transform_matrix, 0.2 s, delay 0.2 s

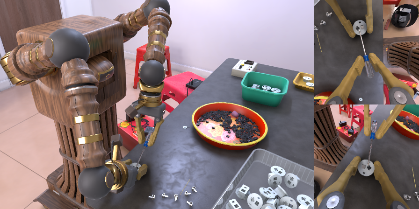R 465 -239 19, -13 81 -57, 99 16 0, 33. L 450 -155 57, 4 -22 -97, -98 -18 0, 14. Camera 792 -654 557, -44 73 -53, 85 53 1
right matrix: -0.088 0.988 -0.129 0.465 0.568 0.157 0.808 -0.239 0.818 -0.002 -0.575 0.019; gripper: 0.033
left matrix: 0.176 -0.983 0.043 0.450 -0.958 -0.181 -0.224 -0.155 0.228 -0.001 -0.974 0.057; gripper: 0.014

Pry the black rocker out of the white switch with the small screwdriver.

right matrix: -0.087 0.988 -0.130 0.465 0.568 0.156 0.808 -0.239 0.819 -0.003 -0.574 0.018; gripper: 0.025
left matrix: 0.175 -0.984 0.044 0.453 -0.957 -0.180 -0.229 -0.163 0.233 -0.002 -0.972 0.055; gripper: 0.007
